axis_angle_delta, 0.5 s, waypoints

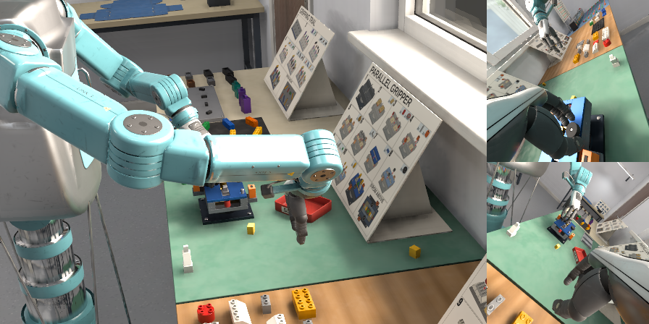R 524 -319 133, 0 0 -100, 2 100 0, 18, tips 15 24 124, 15 70 126, 6 43 74. L 385 32 88, 4 -4 -100, -64 77 -5, 29, tips 15 -25 124, 23 -69 125, 7 -69 125. Base. Camera 305 -1354 773, 11 90 -42, 99 -15 -6

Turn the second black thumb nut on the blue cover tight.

right position: 0.0 0.0 0.0; rotation: 0.03 0.53 0.85 0.5; gripper: 1.8; thumb: 0.0 0.0 0.0; index: 0.0 0.0 0.0; middle: 0.1 0.1 -0.1
left position: 0.0 0.0 0.0; rotation: 0.93 -0.19 -0.30 0.1; gripper: 1.5; thumb: 0.1 -1.0 -0.1; index: 0.0 0.9 -0.1; middle: 0.0 1.1 -0.1
base: 0.0 0.0 0.0
